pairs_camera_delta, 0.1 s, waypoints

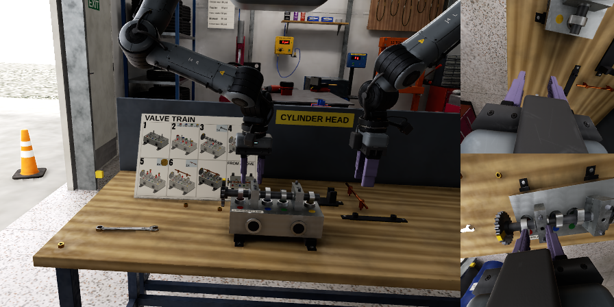R 59 68 963, -4 96 28, 100 4 1, 34. L 339 62 881, -4 96 29, 5 -28 96, 46. Base. Camera 495, 4 -96 -28

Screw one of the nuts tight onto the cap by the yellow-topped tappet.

R: position x=-129 y=-25 z=-39 rotation rx=+0.6 ry=-19.7 rz=-5.9 | L: position x=-1 y=+1 z=+0 rotation rx=-0.4 ry=-0.1 rz=-0.1 | base forward=+0 left=+0 turn_left=+0.0
